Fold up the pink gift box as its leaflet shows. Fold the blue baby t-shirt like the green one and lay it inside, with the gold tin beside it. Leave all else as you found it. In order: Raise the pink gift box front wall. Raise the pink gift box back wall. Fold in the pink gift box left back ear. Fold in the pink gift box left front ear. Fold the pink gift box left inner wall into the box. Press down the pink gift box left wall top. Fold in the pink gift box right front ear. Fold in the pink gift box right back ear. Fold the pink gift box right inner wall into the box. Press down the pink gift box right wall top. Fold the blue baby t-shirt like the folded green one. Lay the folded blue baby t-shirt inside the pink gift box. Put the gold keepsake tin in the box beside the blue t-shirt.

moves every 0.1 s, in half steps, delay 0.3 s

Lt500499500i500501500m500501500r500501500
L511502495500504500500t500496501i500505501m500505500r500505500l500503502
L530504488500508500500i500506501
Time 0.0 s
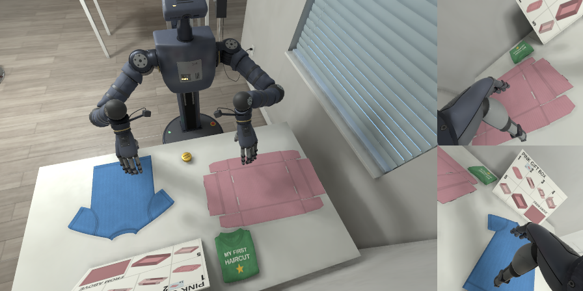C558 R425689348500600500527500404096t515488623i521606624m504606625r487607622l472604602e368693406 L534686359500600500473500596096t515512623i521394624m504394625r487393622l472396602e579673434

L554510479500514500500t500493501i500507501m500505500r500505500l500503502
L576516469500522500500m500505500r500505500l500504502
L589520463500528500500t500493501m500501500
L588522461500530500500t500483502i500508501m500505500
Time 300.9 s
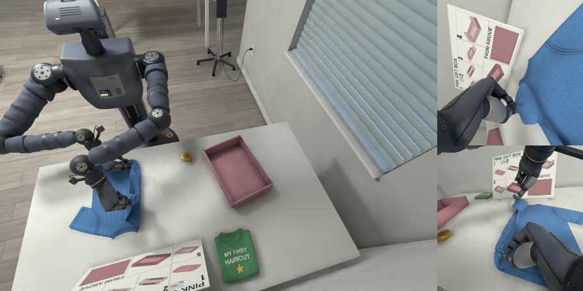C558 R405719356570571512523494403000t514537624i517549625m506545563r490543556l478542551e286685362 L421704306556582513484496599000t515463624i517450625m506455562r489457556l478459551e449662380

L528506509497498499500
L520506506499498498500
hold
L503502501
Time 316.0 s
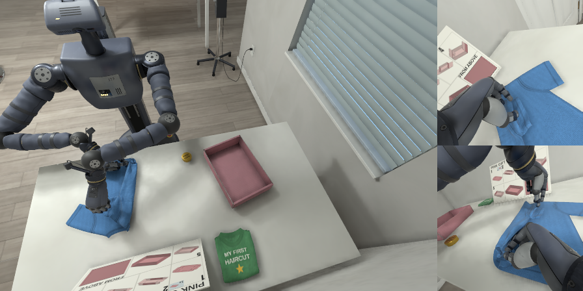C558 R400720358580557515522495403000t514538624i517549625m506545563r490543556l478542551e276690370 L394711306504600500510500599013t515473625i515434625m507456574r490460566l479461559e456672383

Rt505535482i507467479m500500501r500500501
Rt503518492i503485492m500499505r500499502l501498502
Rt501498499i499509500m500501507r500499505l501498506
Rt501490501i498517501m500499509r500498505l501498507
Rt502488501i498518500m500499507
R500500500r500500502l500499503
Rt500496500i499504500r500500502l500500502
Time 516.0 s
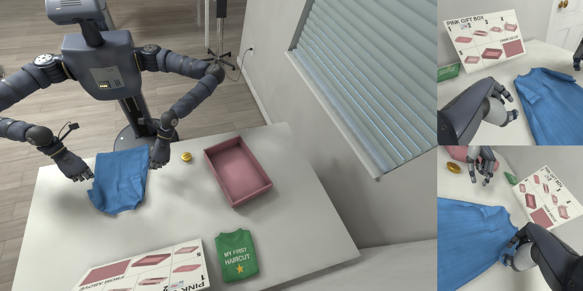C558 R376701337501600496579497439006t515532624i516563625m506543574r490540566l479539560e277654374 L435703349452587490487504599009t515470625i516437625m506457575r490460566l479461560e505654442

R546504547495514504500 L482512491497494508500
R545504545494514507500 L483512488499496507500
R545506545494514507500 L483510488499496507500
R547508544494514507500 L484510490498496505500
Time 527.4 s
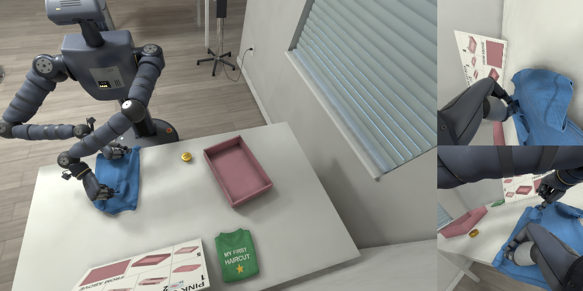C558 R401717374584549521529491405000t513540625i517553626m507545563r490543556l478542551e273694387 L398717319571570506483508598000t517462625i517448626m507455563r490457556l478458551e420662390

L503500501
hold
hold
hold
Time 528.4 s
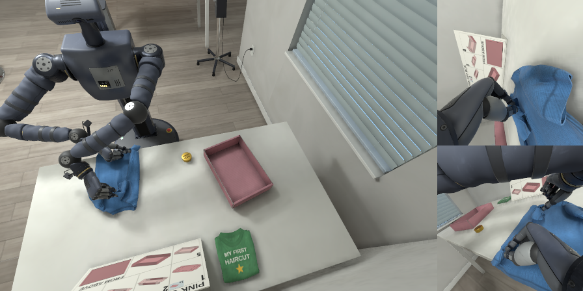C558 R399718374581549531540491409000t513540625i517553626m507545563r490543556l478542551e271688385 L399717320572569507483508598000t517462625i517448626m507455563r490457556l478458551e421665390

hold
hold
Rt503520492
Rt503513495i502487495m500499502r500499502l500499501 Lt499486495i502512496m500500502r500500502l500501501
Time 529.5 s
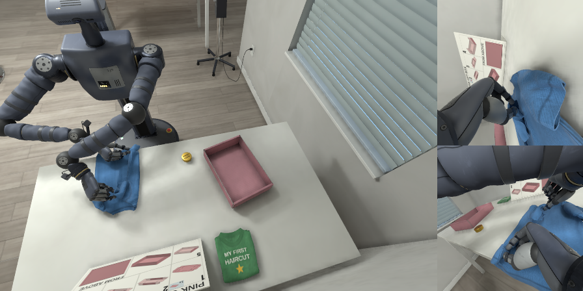C558 R399718374581549531540491409002t515534624i516560625m507542571r490540563l479539556e270688386 L397717319572569507483508598003t516467624i516441625m507457571r490459562l478461557e419666390

Rl500500502 Lr500500502
Li500501500
Lr500501501
hold
R500498500 L498498501
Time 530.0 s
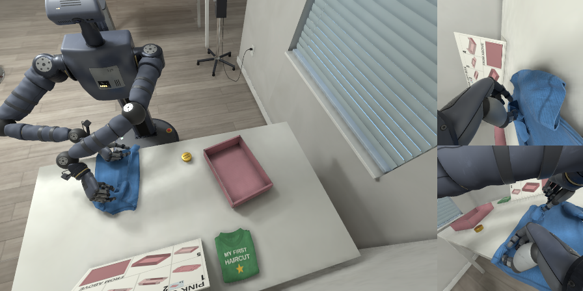C558 R399718374581549531540491409009t515529624i516564625m507543574r490540566l478539558e270688386 L397717319572569507483508598010t515471624i515435626m507457574r490459565l478461560e419666390

R497490499499502503500 L496488500498500505500e506504499
R493480499 L490476498498500510500e508502498
R488476497499502503500 L493472499497500512500e514498498
R482478495499504503500 L494470501497500512500e519490498
R480478496499504503500 L496470502496498511500e520488500
R477480493499504503500 L497472504497500512500e523484498
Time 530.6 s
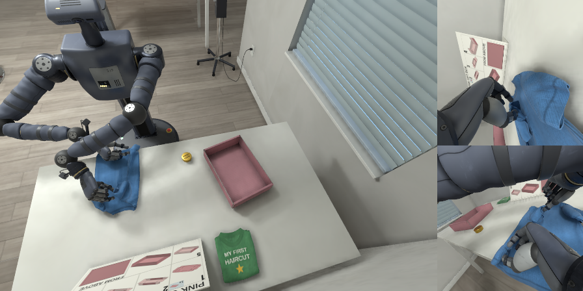C558 R398716374581550530539492408009t515529624i516564625m507544574r490540566l478539559e270686385 L396715319570571506483508598009t515471624i515436625m507457574r490460566l478461560e420667390

R473478490499502507500 L502472508498500514500
R467480487500502509500 L504472514500500518500e542480500
R460478481501502511500 L506472522500502520500e546480499
R451480476501502511500 L507472530500502518500
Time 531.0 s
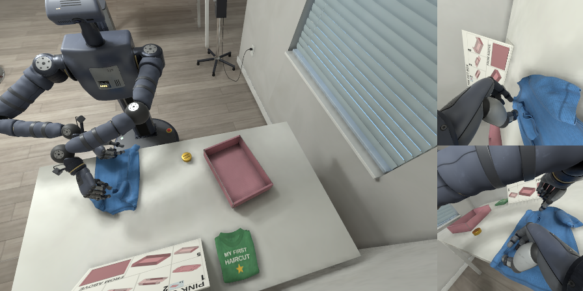C558 R394711373581552527537492407009t515529624i516564625m507544574r490540566l478539559e266681386 L395709319563578504482509598009t515471624i515436625m507457574r490460566l478461560e424664390

R447480472501502511500 L508472536500502518500
R446482470501502511500 L509474538500500520500
R448484469501502511500 L510478540500500520500
R451486470500502509500 L510484540500502518500
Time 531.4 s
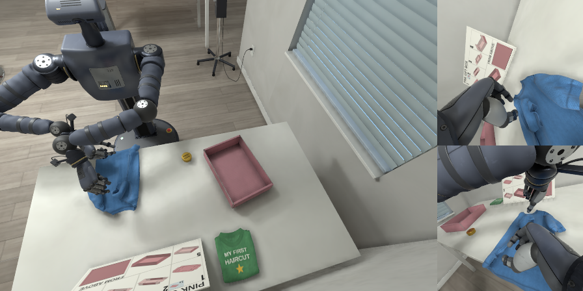C558 R386707370578557526536494407009t515529624i516564625m507544574r490540566l478539559e260670388 L395704323553585504482507598009t515471624i515436625m507457574r490460566l478461560e434661390

R454488468498506510500 L508488540499502516500
R459488468498510510500e482470519 L507490539499502516500e543500511
R462490467498512510500e486478518 L508490540500502513500e543488513
R463490464498512510500 L509490542500504513500e542482514
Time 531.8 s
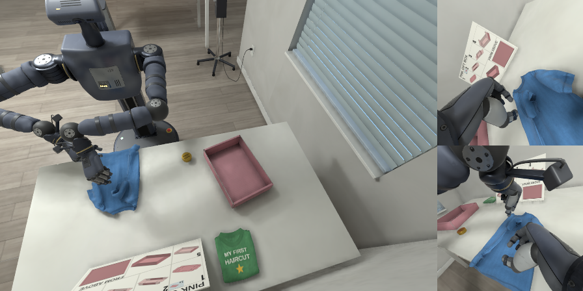C558 R373704363573563525534497406009t515529624i516564625m507544574r490540566l478539559e253660394 L397699332539592502482505598009t515471624i515436625m507457574r490460566l478461560e446661391

R466492461498512510500 L508494545500504513500e543482515
R466492456495512509500 L506496546500502513500e541492516
R468494455496512511500 L507496548500502513500e539504517
R472494458498510510500 L508496545500502513500e534508517
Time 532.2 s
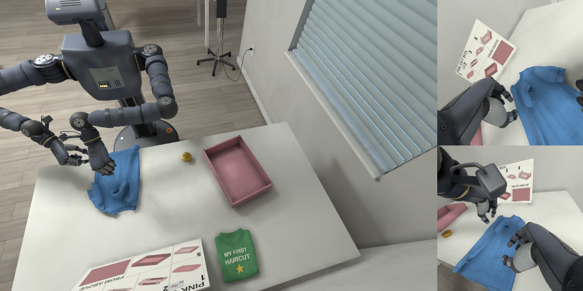C558 R365702355570569518527498404009t515529624i516564625m507544574r490540566l478539559e250655398 L398697341529596500484504599009t515471624i515436625m507457574r490460566l478461560e455660394

R484498474498506505500 L505498529500502509500
hold
hold
hold
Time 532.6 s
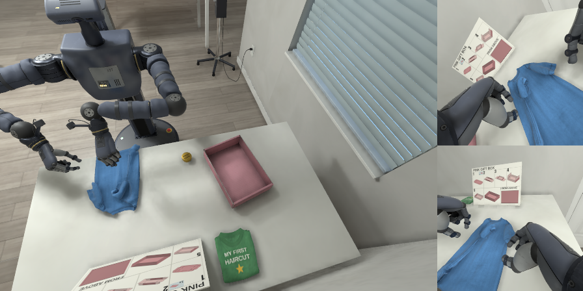C558 R357700346567574511519498402009t515529624i516564625m507544574r490540566l478539559e249653400 L399696350519598499486504599009t515471624i515436625m507457574r490460566l478461560e464659398

R500500500
L503502496
L506506484501502502500
L512510468501504502500
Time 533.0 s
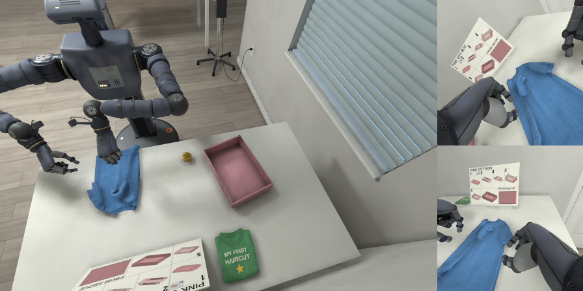C558 R357700344566574510518497402009t515529624i516564625m507544574r490540566l478539559e249653400 L399696352518598499486504599009t515471624i515436625m507457574r490460566l478461560e465660398

L520518449500508504500
L526526433499512507500
L527530430499512507500
L523530436497512508500
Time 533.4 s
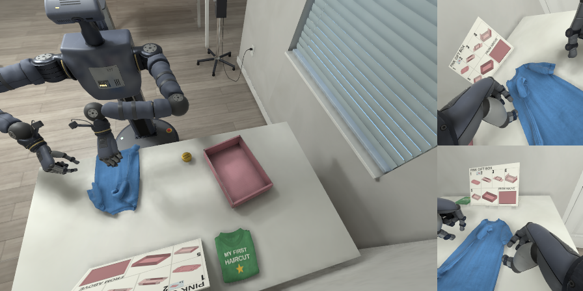C558 R357700344566574510518497402009t515529624i516564625m507544574r490540566l478539559e249653400 L400697349517599499487503599009t515471624i515436625m507457574r490460566l478461560e466660399

L518530448497512508500
L514532458499512507500e511518508
L511534471499510507500e507516506
L507536481498508505500e504518505
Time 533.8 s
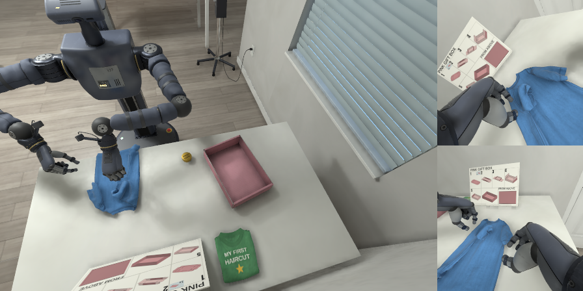C558 R357700344566574510518497402009t515529624i516564625m507544574r490540566l478539559e249653400 L405703334512599498496503600009t515471624i515436625m507457574r490460566l478461560e468665401

L500538487499506503500e499518503
L497538488500504500500
L491536491500504500500
L490532493
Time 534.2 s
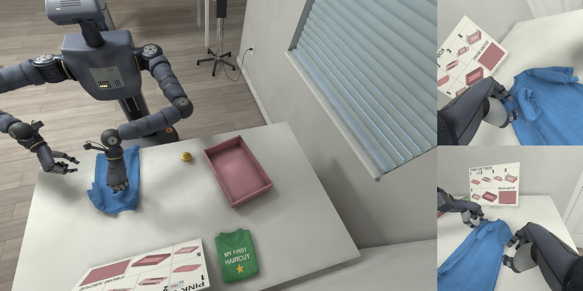C558 R357701344566574510518497402009t515529624i516564625m507544574r490540566l478539559e249654400 L407710327507600497503503600009t515471624i515436625m507457574r490460566l478461560e470668402

L489522496498502501500
L488516499
L485510500
L482506500
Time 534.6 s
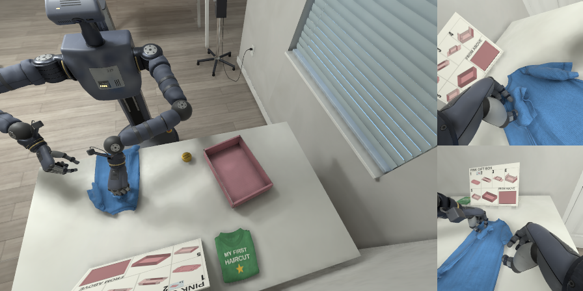C558 R357700344566574510518497402009t515529624i516564625m507544574r490540566l478539559e249653400 L406717325507600497506503600009t515471624i515436625m507457574r490460566l478461560e468672402

L480502500
L480500500
L478500501
L478500501
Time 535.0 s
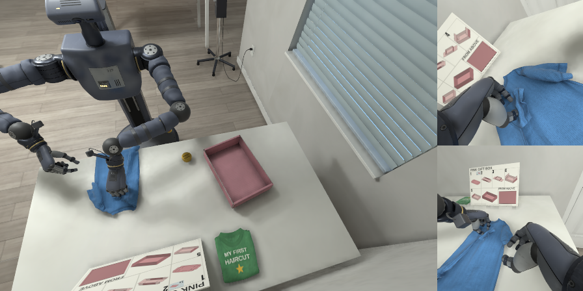C558 R357700344566574510518497402009t515529624i516564625m507544574r490540566l478539559e249653400 L403720325506600496507503600009t515471624i515436625m507457574r490460566l478461560e466674401

L478500501
L479498503
L482492504
L485484505
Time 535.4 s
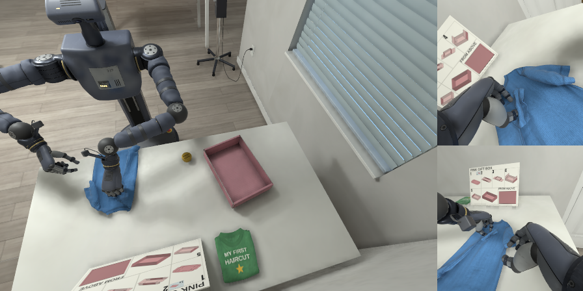C558 R357700344566574510518497402009t515529624i516564625m507544574r490540566l478539559e249653400 L398721325507600496506503600009t514471624i515436625m507457574r490460566l478461560e462674399

L485472505
L485464505e494476492
L487468506
L494476505
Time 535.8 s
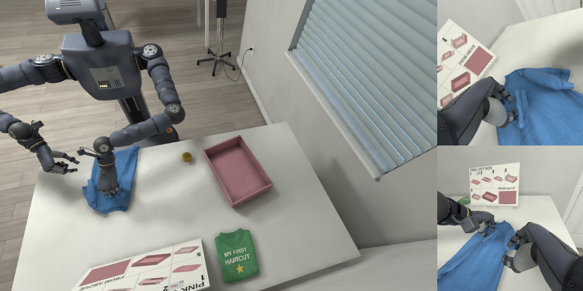C558 R357700344566574510518497402009t515529624i516564625m507544574r490540566l478539559e249653400 L394719326507600496506503600009t514471624i515436625m507457574r490460566l478461560e460674398

L497488504
hold
hold
hold
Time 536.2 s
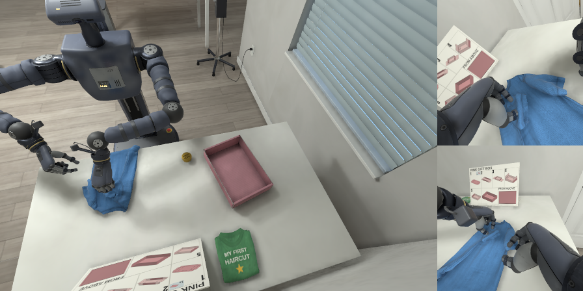C558 R357700344566574510518497402009t515529624i516564625m507544574r490540566l478539559e249654400 L392713327507600496506503600009t514471624i515436625m507457574r490460566l478461560e459670397

R490500487500496500500 L498488523500498496500
R479500474500492500500 L494478545500494491500
R475500470500490500500 L491476553499492489500
R480502472500490500500 L489482552500492491500
R486502471500490500500 L488486550500494491500
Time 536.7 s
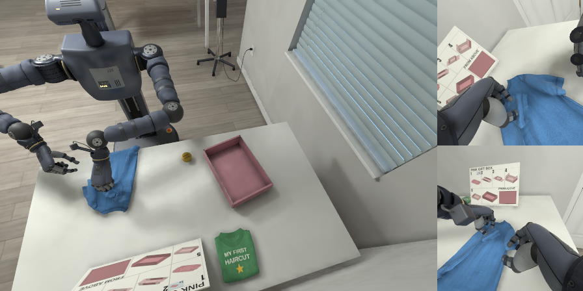C558 R356701343566574511519497402009t515529624i516564625m507544574r490540566l478539559e249653400 L391712329508600496506503600009t514471624i515436625m507457574r490460566l478461560e459669397

R492502468500488500500 L487488548502494490500e488482493
R497502470500488500500 L486492546502494490500
R501504473500490500500 L483494543500494491500
R507506472500490500500 L478500543500494491500
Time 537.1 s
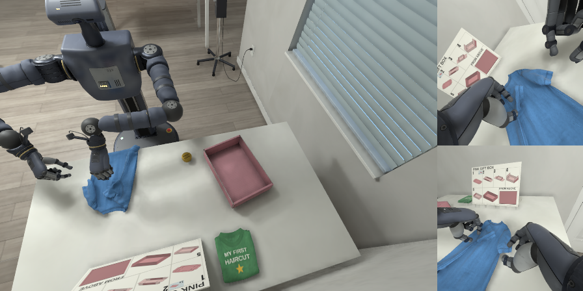C558 R352701337565574516526497403009t515529624i516564625m507544574r490540566l478539559e249652400 L390707340515599496501504600009t514471624i515436625m507457574r490460566l478461560e458667396

R512506470500488500500 L475504540502492490500
R519510469500488500500 L464508537502494490500e450484483
R523514469500488500500 L456512534502494490500e448468482
R526516470498490501500 L453514531502494490500e437468483
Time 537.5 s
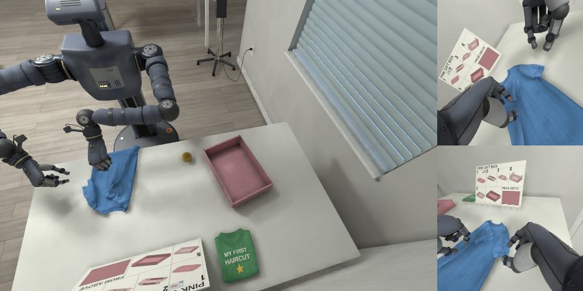C558 R352702331564574521534497406009t515529624i516564625m507544574r490540566l478539559e252653395 L386706349521598497496504600009t514471624i515436625m507457574r490460566l478461560e454665394

R529516471498490501500 L454516528502494490500e434488487
R528518476500488500500 L454516524500494491500e436502490
R526522481500488500500 L458518519500494491500
R527524487500490500500 L462518518501496493500
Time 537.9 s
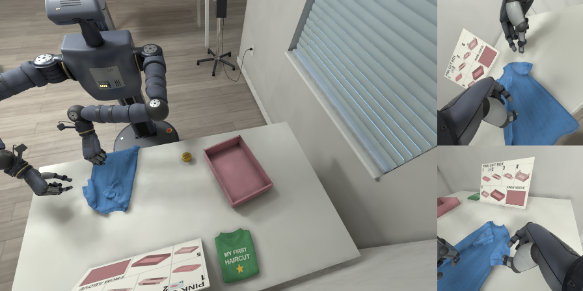C558 R356704325562574527542498409009t515529624i516564625m507544574r490540566l478539559e259656388 L378708357529596500492503600009t514471624i515436625m507457574r490460566l478461560e443660391

R530526493500492500500 L466520516502498495500
R534530497500492500500 L470520512502498495500
R532530498498492501500e528512480 L475520507500498496500
R520520500500494500500 L485512505
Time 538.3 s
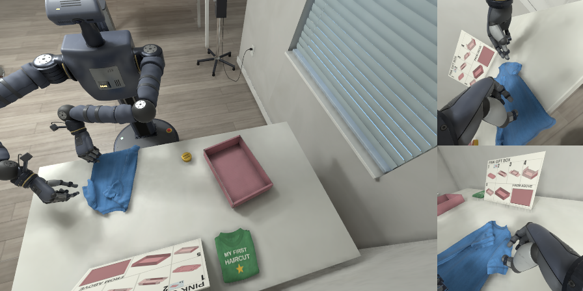C558 R361708321559574531549497413009t515529624i516564625m507544574r490540566l478539559e266660381 L370712361534594501488503599009t514471624i515436625m507457574r490460566l478461560e430662390

R507506501 L495504503
hold
hold
hold
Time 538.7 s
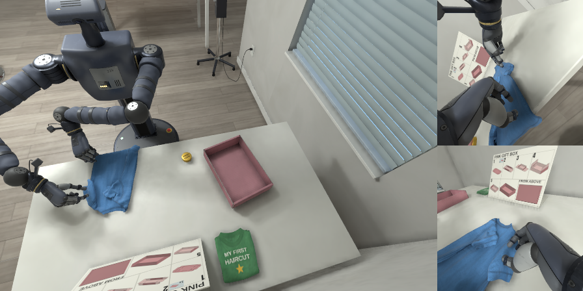C558 R368715320557574535555498416009t515529624i516564625m507544574r490540566l478539559e271663377 L364716364538593502487503599009t514471624i515436625m507457574r490460566l478461560e423664390

hold
R499498498
hold
hold
hold
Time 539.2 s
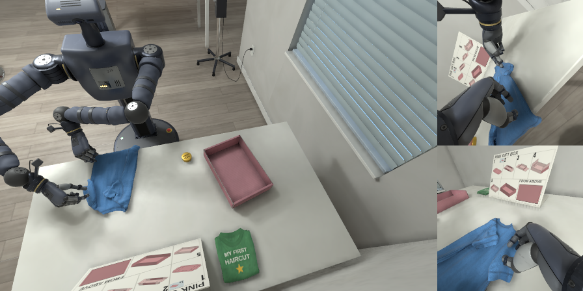C558 R368715320557574535555498416009t515529624i516564625m507544574r490540566l478539559e271663378 L364716364538593502487503599009t514471624i515436625m507457574r490460566l478461560e423664390

R507498497497504504500
R515494493495508509500
R525492486492514515500
R532492483490518520500
